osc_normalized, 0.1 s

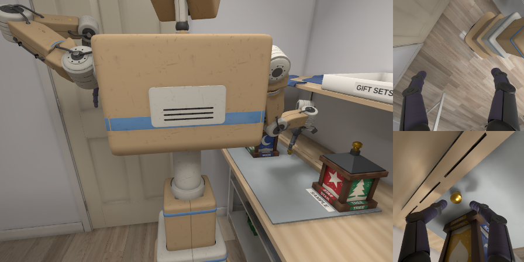R 304 -602 69, 20 -1 -98, -70 70 -15, 44, tips 0 -31 146, 0 30 147. L 274 331 338, -1 0 -100, -72 -70 1, 126, tips 0 75 146, 0 -74 147. Base. Camera -604 41 543, 93 -12 -36, -13 -99 -1

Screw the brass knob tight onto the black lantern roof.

[0.020, -0.005, 0.002, -0.013, 0.080, 0.184, 0.30, 0.000, 0.000, 0.000, 0.000, 0.000, 0.000, 0.000, 0.000, 0.000, 0.000, 0.000, 0.000, -1.00, 0.000, 0.000, 0.000, 0.000, 0.000, 0.000, 0.000, 0.000, 0.000]
